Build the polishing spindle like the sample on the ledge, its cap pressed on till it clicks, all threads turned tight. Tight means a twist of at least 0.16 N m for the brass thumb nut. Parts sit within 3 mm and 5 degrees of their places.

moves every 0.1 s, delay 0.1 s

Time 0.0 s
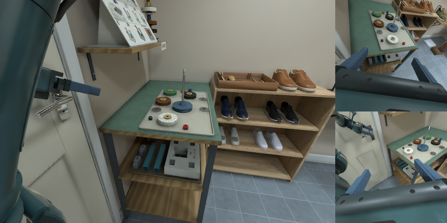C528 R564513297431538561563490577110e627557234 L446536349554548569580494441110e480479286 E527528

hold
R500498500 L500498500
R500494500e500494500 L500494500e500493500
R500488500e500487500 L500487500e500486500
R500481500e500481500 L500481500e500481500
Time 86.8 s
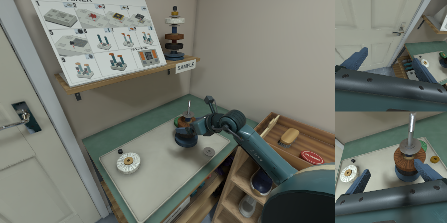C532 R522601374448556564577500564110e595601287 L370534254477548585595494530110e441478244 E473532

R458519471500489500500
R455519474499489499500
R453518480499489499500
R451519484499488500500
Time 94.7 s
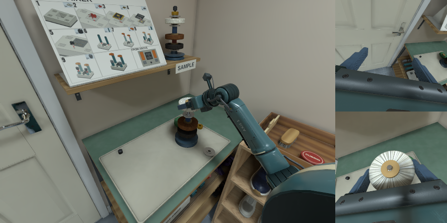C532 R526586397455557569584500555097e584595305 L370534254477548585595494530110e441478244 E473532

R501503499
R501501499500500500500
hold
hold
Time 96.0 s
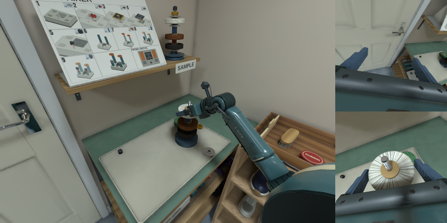C532 R526595397456558568584500555110e584598303 L370534254477548585595494530110e441478244 E473532

R507493489
R514486478500500500468e515501488
R522488470500501500500e520502480
R526497466499502500500e523505472
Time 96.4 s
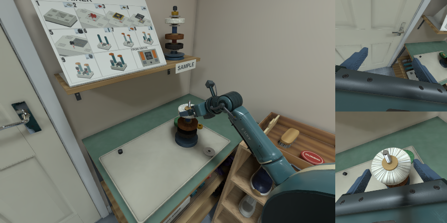C532 R530591391456558568584500554101e587598300 L370534254477548585595494530110e441478244 E473532

R526516471499503499500
R524535479499505499500
R523544483499506500500
R522545484499506500500
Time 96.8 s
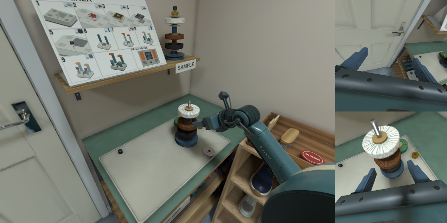C532 R542601379460560570587500549078e595602286 L370534254477548585595494530110e441478244 E473532

R522544484499506499500
R522543484499506499500
R518535487500505500500
R513525491500503500500
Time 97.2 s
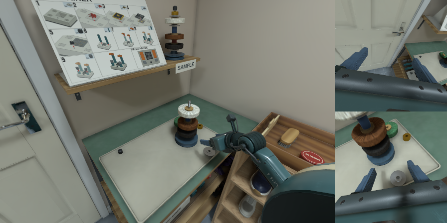C532 R551620372467561572591500541078e596607268 L370534254477548585595494530110e441478244 E473532

R507514495
hold
hold
hold
R497509506
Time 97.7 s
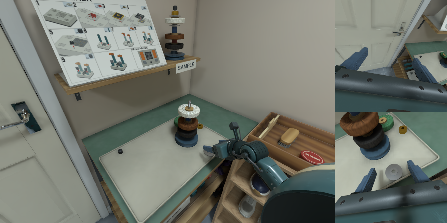C532 R554625370468561573592500540078e596608261 L370534254477548585595494530110e441478244 E473532

R495518511
R495522509
R497523505
R499518502500501500500
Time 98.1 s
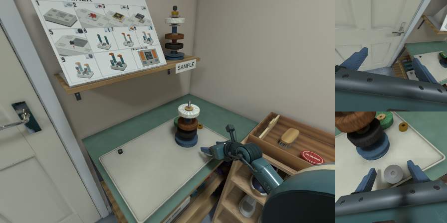C532 R552631373468561573592500540078e593610263 L370534254477548585595494530110e441478244 E473532

R500512500
hold
R501502500
R500501500500500500460
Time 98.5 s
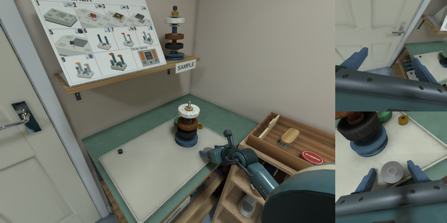C532 R552637374469561573592500539078e591611263 L370534254477548585595494530110e441478244 E473532

R500501500500500500460
R500501500499500500460
R500501500499500500460
R500501500500500500460
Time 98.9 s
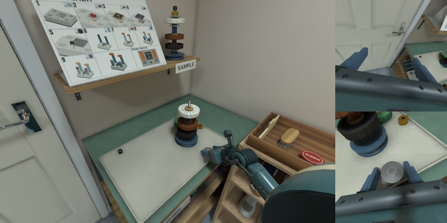C532 R552637374469560573592500539060e591611263 L370534254477548585595494530110e441478244 E473532

R500501500500500500490
R500501500500500500490
R500501500500500500490
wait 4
R499487500499499500500
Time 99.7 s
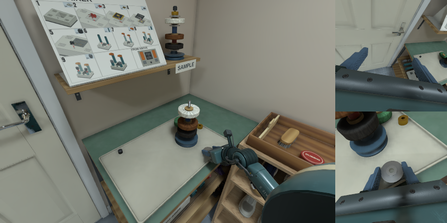C532 R552637374469561573592500539051e591611263 L370534254477548585595494530110e441478244 E473532

R498473501
R495461503501498500500
R492457504501497500500
R490453507500496500500
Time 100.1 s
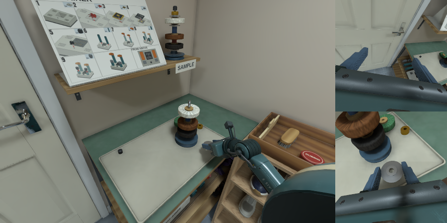C532 R551627374468561572591500541051e593609266 L370534254477548585595494530110e441478244 E473532

R488453508500496500500
R487451508500496500500
R486452508500496500500
R487452508500496500500
